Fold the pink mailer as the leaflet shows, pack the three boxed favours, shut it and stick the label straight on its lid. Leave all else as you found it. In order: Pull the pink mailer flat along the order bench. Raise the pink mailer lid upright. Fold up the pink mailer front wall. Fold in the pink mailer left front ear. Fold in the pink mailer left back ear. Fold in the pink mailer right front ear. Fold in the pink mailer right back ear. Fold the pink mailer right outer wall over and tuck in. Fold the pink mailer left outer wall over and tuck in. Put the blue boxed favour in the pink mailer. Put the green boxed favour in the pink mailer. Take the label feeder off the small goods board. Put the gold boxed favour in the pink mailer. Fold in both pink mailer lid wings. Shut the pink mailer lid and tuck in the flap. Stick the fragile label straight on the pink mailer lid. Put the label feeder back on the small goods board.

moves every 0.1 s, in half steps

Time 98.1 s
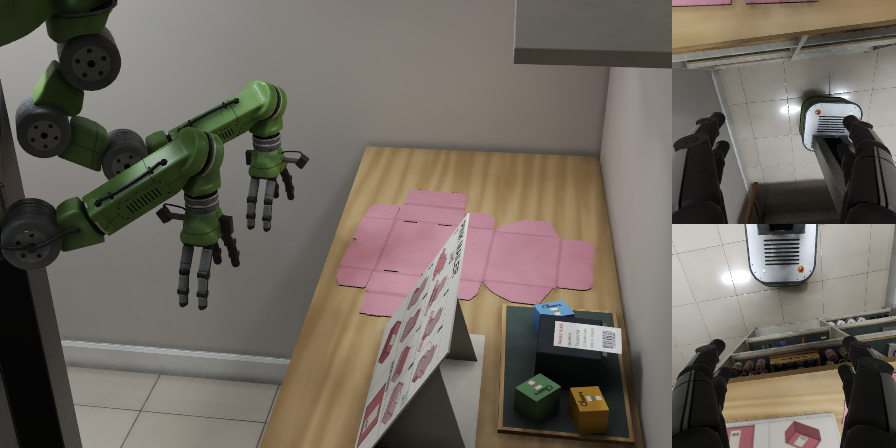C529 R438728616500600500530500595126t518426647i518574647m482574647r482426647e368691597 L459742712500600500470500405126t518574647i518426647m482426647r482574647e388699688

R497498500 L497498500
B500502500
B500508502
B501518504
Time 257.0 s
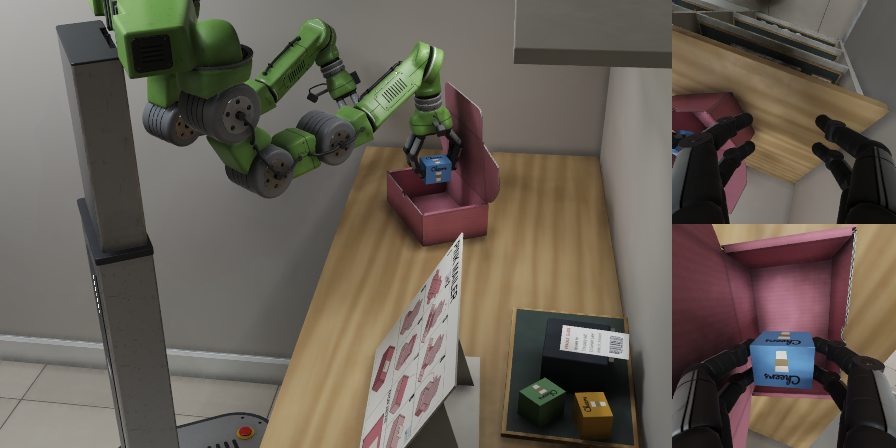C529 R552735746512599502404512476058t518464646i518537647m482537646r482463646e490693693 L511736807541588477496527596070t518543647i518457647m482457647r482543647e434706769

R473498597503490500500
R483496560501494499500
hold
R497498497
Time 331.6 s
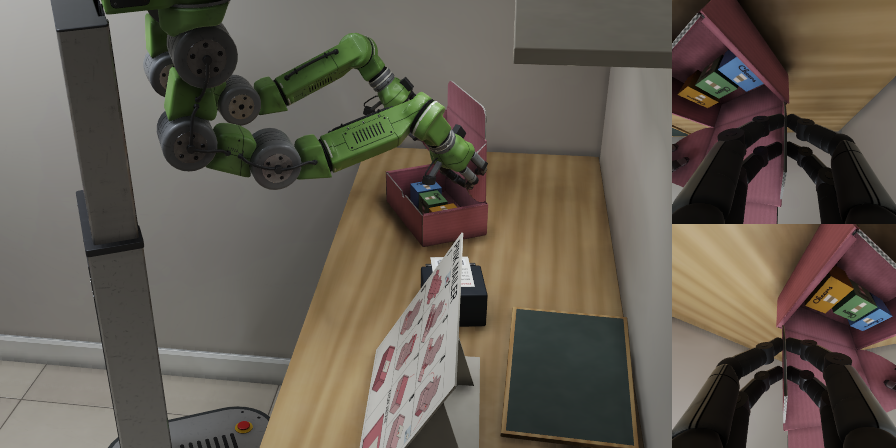C529 R568726713547576546429502570000t519494646i518508646m482507645r482493645e466690663 L549726776564576486524498597000t518508646i518494646m482493645r482506646e439697760

R485498528500538503500 L502498468497462503500
R486496529500538503500m500487494 L505498468499462501500m500513493r500479489
R488496531500532503500 L507496466499466501500
R491496531500522503500m500489495r500521490 L508496468499472501500
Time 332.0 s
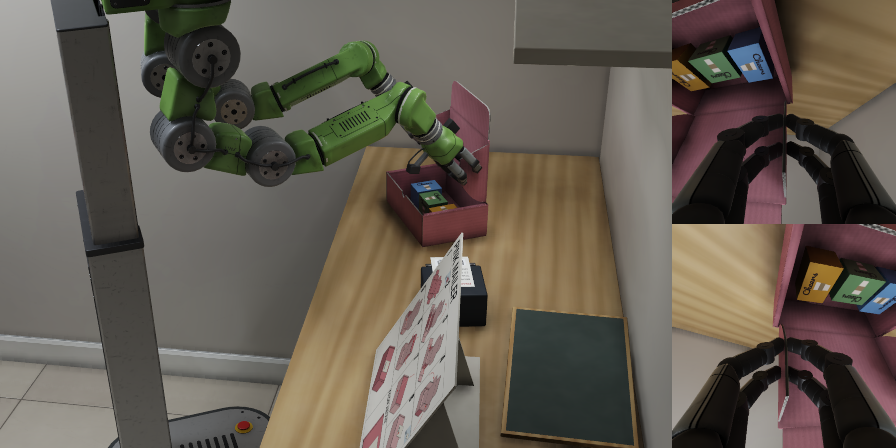C529 R567726717556577532451500587000t519495646i518508647m482505645r482491646e462690666 L550726771564577502496500600000t518507646i518494646m482494645r482508647e437698755

R488502525500512497500 L507500472501482499500i500517491m500511495r500477488
R483510516503506486500t500511495i500480490m500492496 L501506475505490490500
R474516508506500475500 L491512478506496480500t500491496m500508497r500475488
R470522501507496469500 L481518482508502473500
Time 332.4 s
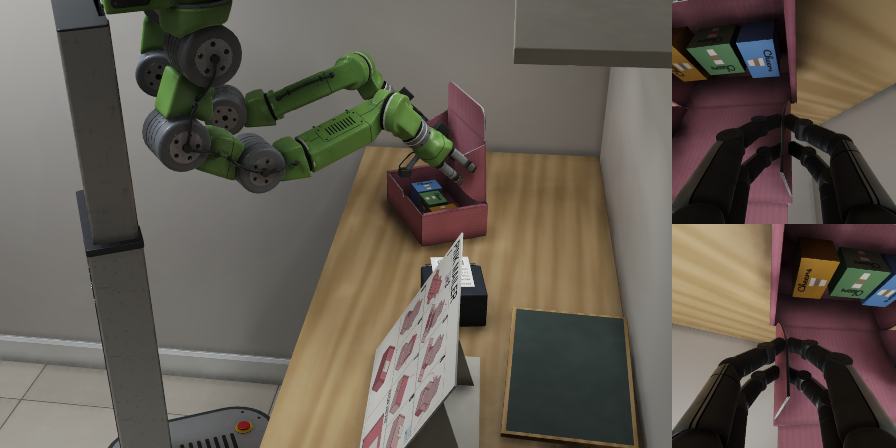C529 R564727719567568529458502591000t519495646i518509647m482503644r482488647e456692665 L550727768570570512484499599000t519506645i518492646m482496644r482511647e432700752

R470526501508496468500 L478522485511504471500
R472530499508496468500t499510495m500494497r500525488 L478524485511504468500t500492496i500519490m500506497r500473487
R475532499507496466500 L481526485512504466500
R477532499507496466500 L482528487512504466500
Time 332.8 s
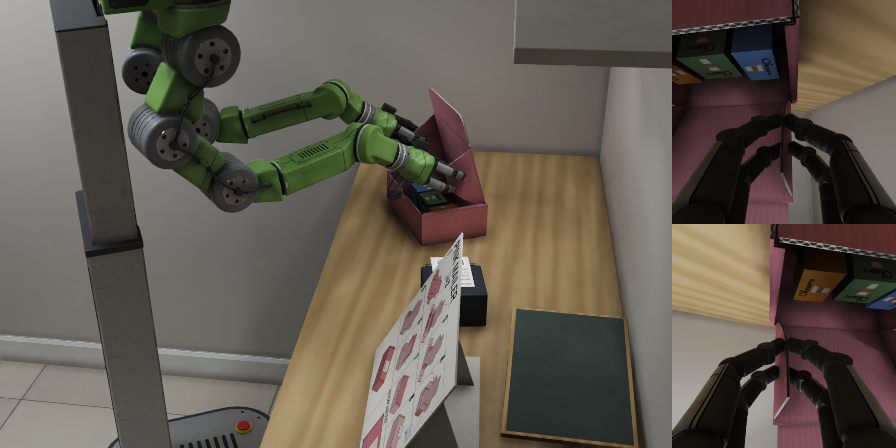C529 R559731718581549533459505591000t518495646i518509647m482503644r482488647e444699658 L545731766584551516484496599000t519506645i518492646m482496644r482511648e418706750

R480534499508496465500 L483530488514504468500
R483536499508496465500 L485530490514504468500r500472486
R486532500505496470500i500479489m500495497r500526487 L486528491512504472500t499493496
R492524497501492480500 L489524494512506478500i500520489
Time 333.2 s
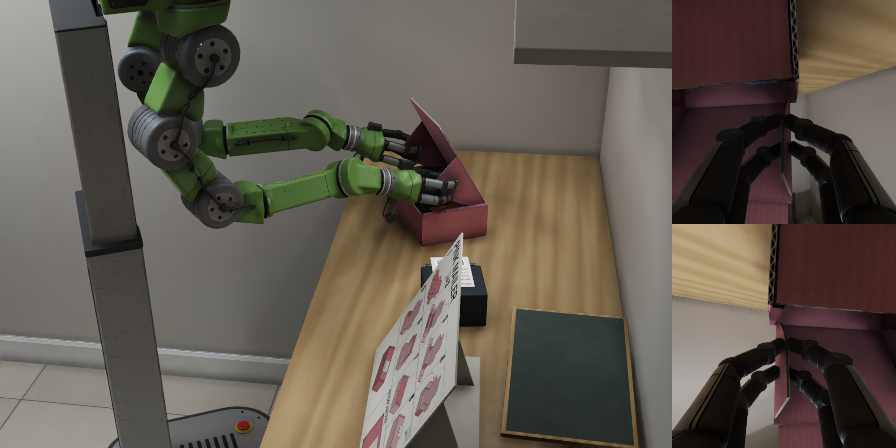C529 R557736717589529537460508591000t518495646i518509647m482504644r482489647e437705654 L542736766593531519483493598000t518506645i518492646m482496645r482511648e408710749

R496516493496492490500 L493518498510508488500
R500510492493492496500 L494510505509510495500m500505497
R502506493494494497500 L496506507508508500500
R500504497496496498500 L497504503
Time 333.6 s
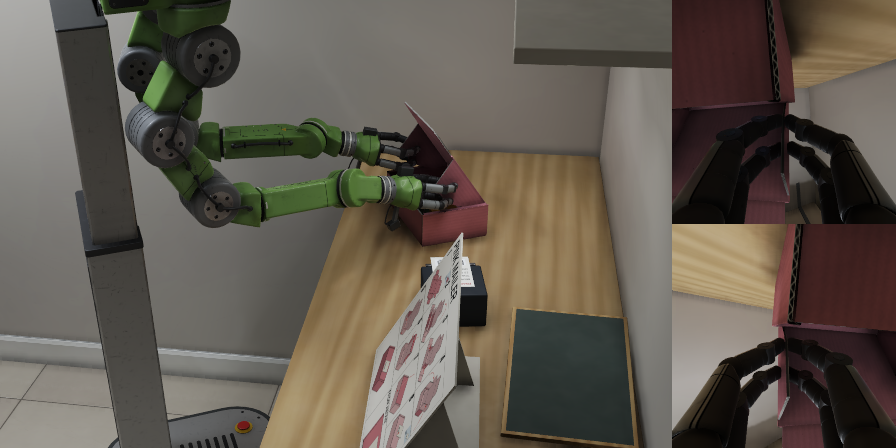C529 R557737715588526540457511589000t518495646i518509647m482505645r482491646e436705654 L541737767595526516487489599000t518506645i518493646m482495645r482510647e405710749

hold
Lt500493497i500519490m500507497r500473486
Lr500473485
Rt500505498i500489495m500496499r500513494
Rt500501500i500499500m500499500r500501500
Rt500499500i500501500m500501500r500499500 Li500520490
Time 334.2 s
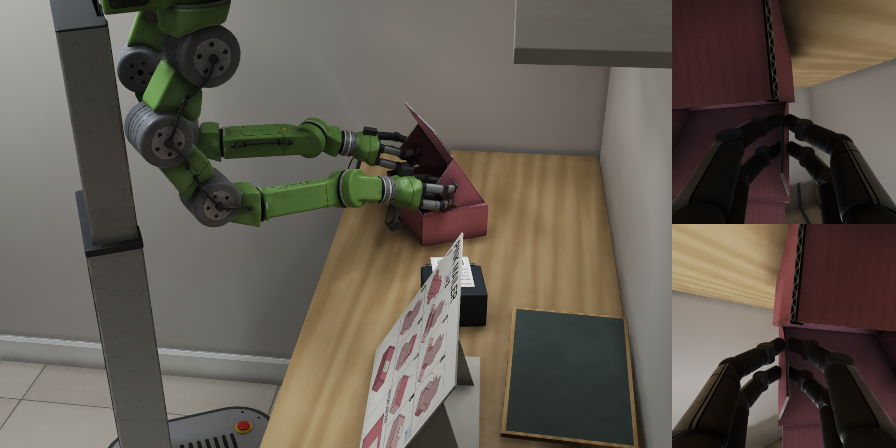C529 R557737715588526540456511589000t518495646i518510647m482506645r482490647e436704654 L541737767595526515487489599000t518506645i518492646m482495645r482509647e405710749

Rt500498500i500501500m500502500r500499500
Rt500498499i500502499m500503499r500499499 Lt500494497r500473485
Rt500498500i500502500m500503500r500498500
Rt500489500i500508500m500510501r500492500
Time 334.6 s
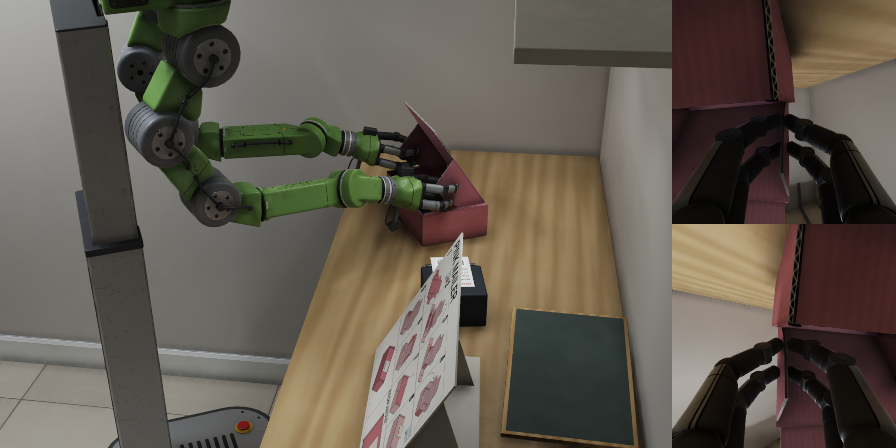C529 R557737715588527540456512589004t518492646i518512647m482508644r482487647e436704654 L541737767595526515487489599000t518506645i518492646m482495645r482509647e405710749

Rt500482500i500513500m500515502r500486499 Lm500507497
Rt500479500i500516500m500520502r500481499
Rt500482500i500518500m500520501r500482500
R499500499t500485500i500518500m500520500r500483500 Li500520489m500506497
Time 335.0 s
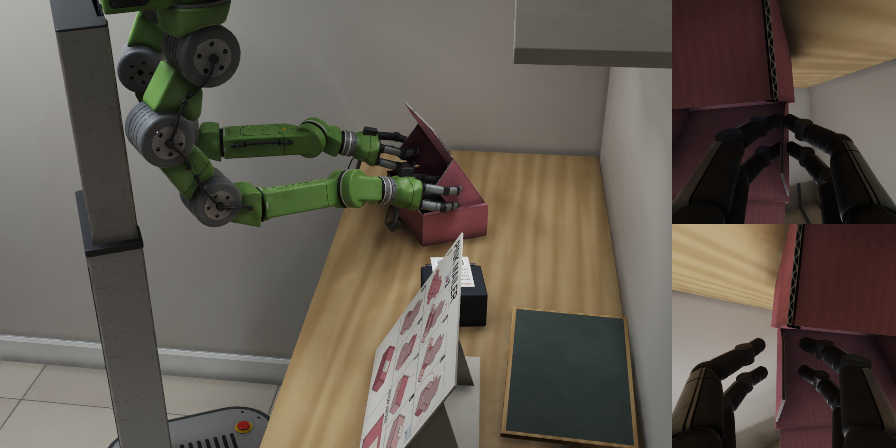C529 R557737715588527540456512589043t518469647i518528647m482528647r482469646e436704654 L541737767595526515487489599000t518506645i518492646m482495645r482509647e405710749

Rt500488500i500515500m500516500r500487500
Rt500492500m500509500r500493500
Rm500504500
Rr500499500 Lt500495498r500473485
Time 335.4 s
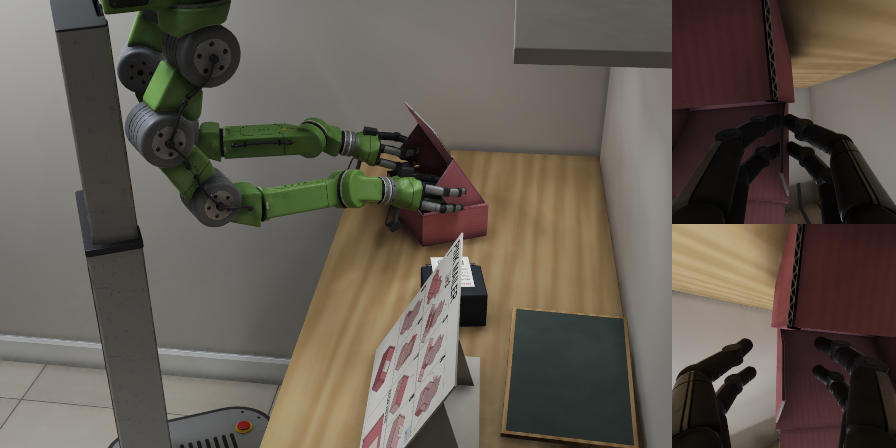C529 R557738715588527540456512589069t518457647i518543647m482542647r482457646e436704654 L541737767595526515487489599000t519506645i518492646m482495645r482509647e405710749

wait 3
Lm501506498
hold
R493496496
R469490485
R448484474500498500500
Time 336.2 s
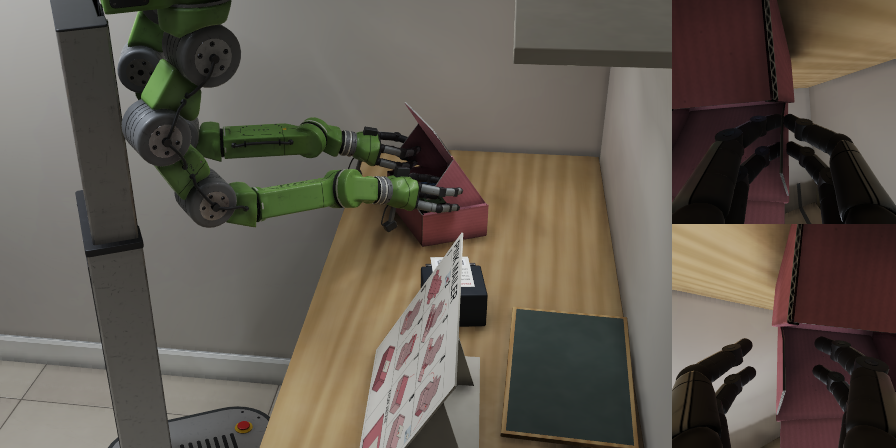C529 R555737714588527540456512589069t518457647i518543647m482542647r482457646e434704652 L541737767595526515487489599000t519506645i518492646m482494645r482509647e405710749

R452486466499494501500 Li501521489
R467488462499490501500
R486490459498486504500
R501486455497480508500 Li501521489
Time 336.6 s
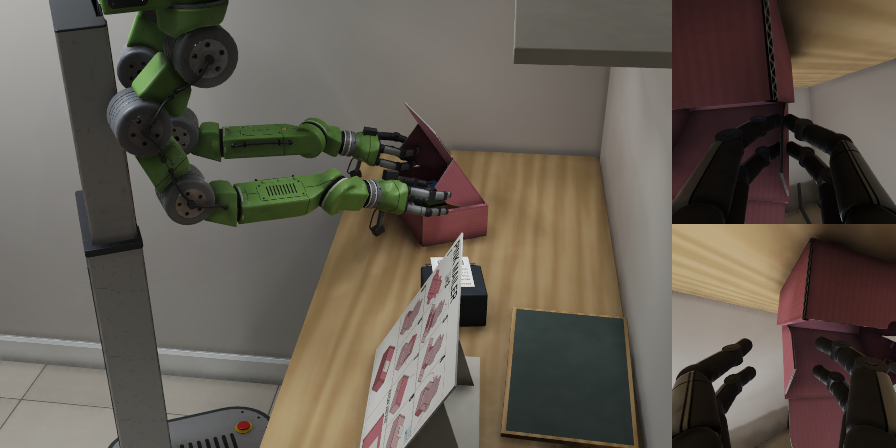C529 R547735706584530544450512586070t518457647i518543647m482542647r482457646e425700649 L541737767595526515487489599000t519506645i518492646m482495645r482509647e406710749

R514482454495474513500 Li501521489
R527480447492472518500 Li501521489
R540478440489474524500 Li501521489
R540464446498498530500 Li501521489
